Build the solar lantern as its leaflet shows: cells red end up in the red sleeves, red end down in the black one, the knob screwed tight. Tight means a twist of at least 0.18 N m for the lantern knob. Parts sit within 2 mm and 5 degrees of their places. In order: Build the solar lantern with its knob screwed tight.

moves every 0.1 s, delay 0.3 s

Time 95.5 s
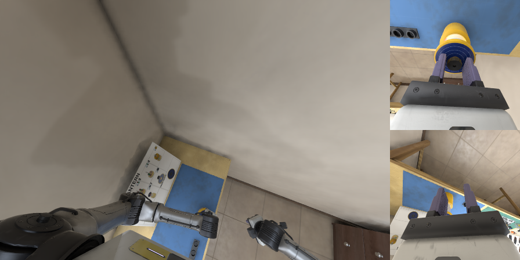C565 R568701216499600500534500406036e623612173 L514714221500600499536501593037e434658236

L500500499501468500500
L500501500501488500500
hold
hold
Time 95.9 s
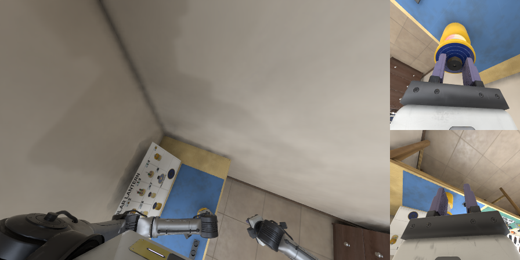C565 R568701216499600500534500406036e623612173 L513714221500600499463501593037e432658219

hold
hold
hold
L500501500500522500500
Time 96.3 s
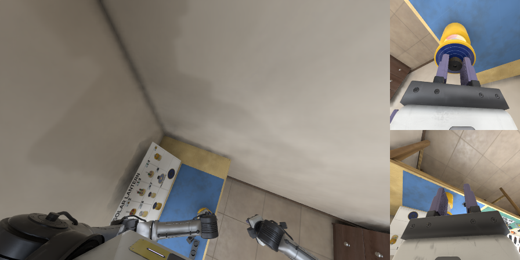C565 R568701216499600500534500406036e623612173 L513714221500600500453500588027e432658217

L501502500500544500500
L500503500500555500500
L500503500500556500500
L500503500500556500500
L501503500500556500500
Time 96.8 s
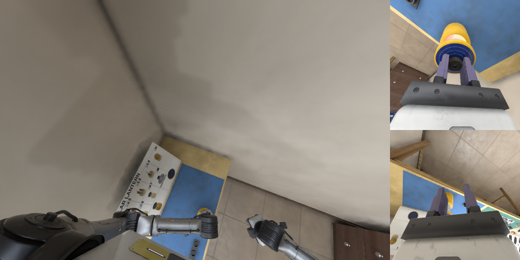C565 R568701216499600500534500406036e623612173 L514714221500600500500500600027e433658227

L500503500500556499500e512494543
L500503500500556499500
L500503500500556500500
L500503500500556500500
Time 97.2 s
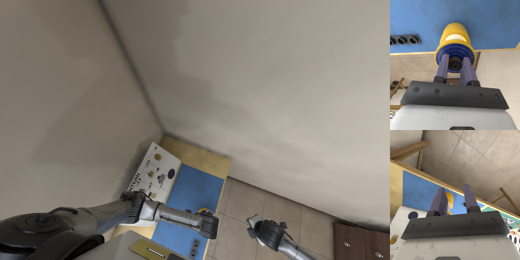C565 R568701216499600500534500406036e623612173 L514714221500600500564500577027e435658240

L500504500500556499500
L500504500500556499500
L500504500501557499500
L500504500501556500500
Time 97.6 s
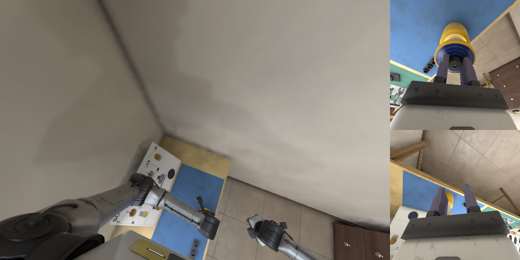C565 R568701216499600500534500406036e623612173 L514714221500600499600500508027e441654256

L500504500500556500500
L500504500500556500500
L500504500500557500500
L500504500500554500500
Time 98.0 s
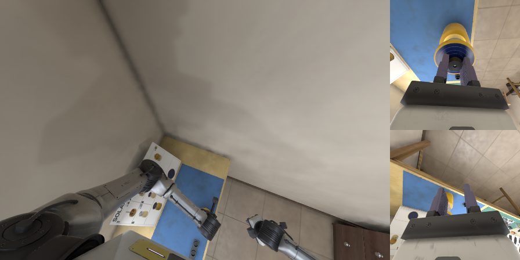C565 R568701216499600500534500406036e623612173 L514714221500600500569500428027e452646271

L499504500500535500500
L499504500500515500500
L499503500
hold
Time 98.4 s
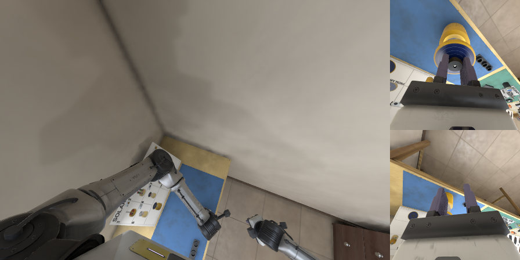C565 R569701216499600500534500406036e623612173 L514714221500600499509499400028e463638278

L499502500500501500519
L499501500
L499499500
hold
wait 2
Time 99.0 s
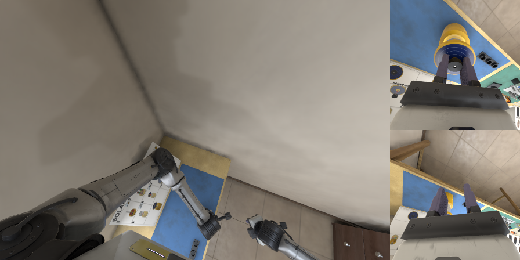C565 R568701216499600500534500406036e623612173 L514714221500600499506499400027e463638278

hold
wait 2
L500491500
L499481500500500500524
L494470500
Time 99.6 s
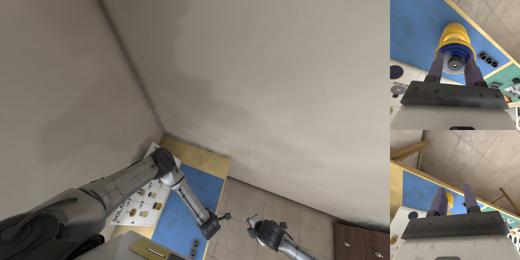C565 R568701216499600500534500406036e623612173 L514714221500600499505499400046e463638279

L487465498
L477465497
L470470496
L473479497
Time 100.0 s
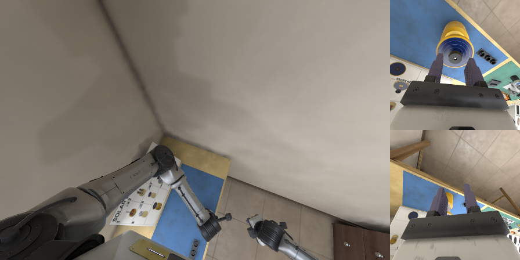C565 R568701216499600500534500406036e623612173 L512705221500600499505499400050e462635283

L481487497
L490494498
hold
hold
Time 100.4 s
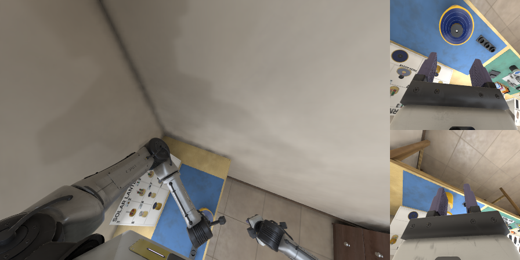C565 R568701216499600500534500406036e623612173 L502694220501600499505499400070e458633287

hold
hold
hold
hold
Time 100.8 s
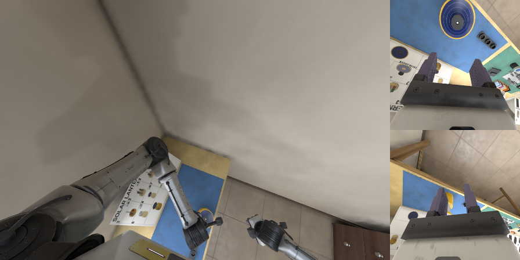C565 R568701216499600500534500406036e623612173 L500693219500600499505499400070e457633288

hold
hold
hold
hold
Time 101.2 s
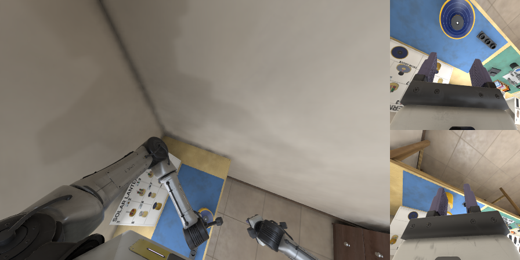C565 R568701216499600500534500406036e623612173 L500693219500600499505499400070e457633288

hold
hold
hold
hold
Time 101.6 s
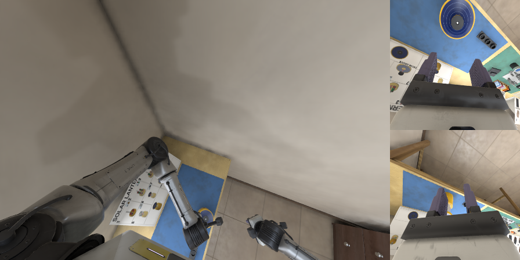C565 R568701216499600500534500406036e623612173 L500693219500600499505499400070e457633288

done
